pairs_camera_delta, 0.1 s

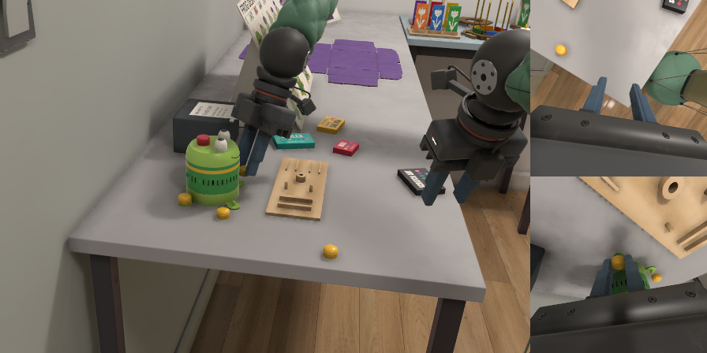R -34 -19 1018, -32 93 19, 67 36 -65, 20. L 244 23 770, -12 66 74, 98 -6 21, 38. Camera 474, 4 -89 -45

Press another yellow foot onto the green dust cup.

R: position x=-1 y=+1 z=-1 grip=-20 | L: position x=+0 y=+0 z=+0
